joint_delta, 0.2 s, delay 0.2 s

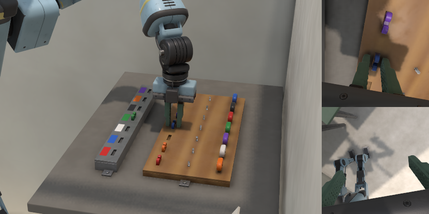R joints 28 127 27 123 -45 89 -138, 331 -320 332, 0 0 -100, 0 -100 0, 110. L joints -5 121 -1 108 -71 49 -37, 415 486 33, 0 -1 -100, 83 55 0, 20. Torso joints 400. Base. Camera 1327 -462 720, -64 63 -44, 70 72 1

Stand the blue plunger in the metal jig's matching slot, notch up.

L500500500500500500500480 B500500500
